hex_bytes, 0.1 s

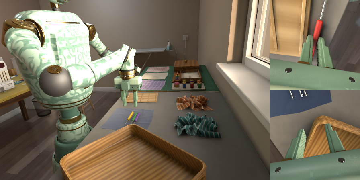R -47 304 705, -1 100 0, 96 0 -28, 39. L -108 434 1191, 0 100 1, -98 0 22, 10. Base. Camera 454, -3 33 95, 100 8 0

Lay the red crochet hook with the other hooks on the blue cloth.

800800800800800800A5380F7F8780800800800EE3800800800
